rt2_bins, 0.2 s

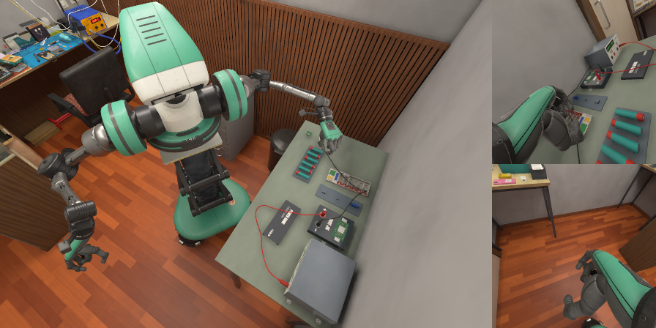R 401 -445 134, 46 17 -87, -13 -96 -26, 37, tips 15 11 114, 15 83 114, 6 44 74, -10 40 66, -22 39 59. L 343 529 120, 35 -11 -93, -92 13 -37, 11, tips 18 -29 107, 17 -66 108, 6 -43 74, -10 -40 66, -21 -39 59. Base. Camera 758 -49 945, -51 23 -83, 43 90 -2

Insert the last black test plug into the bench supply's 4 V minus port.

0 128 128 128 128 128 128 156 128 128 128 128 128 128 128 128 128 128 128 128 128 128 128 114 141 123 135 143 104 227 128 128 128 128 128 128 128 128 128 128 128 128 128 128 128 128 128 128
